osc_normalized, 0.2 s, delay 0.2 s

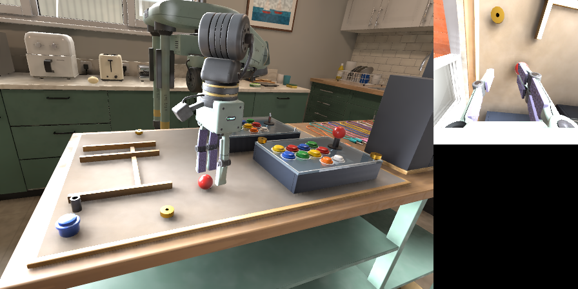R 850 -186 79, -2 0 -100, -99 -13 2, 47. Base. Camera 1235 -357 305, -85 38 -38, 38 92 8

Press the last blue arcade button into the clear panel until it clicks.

[0.010, -0.008, 0.000, 0.000, 0.000, 0.000, 0.22, 0.000, 0.000, 0.000]
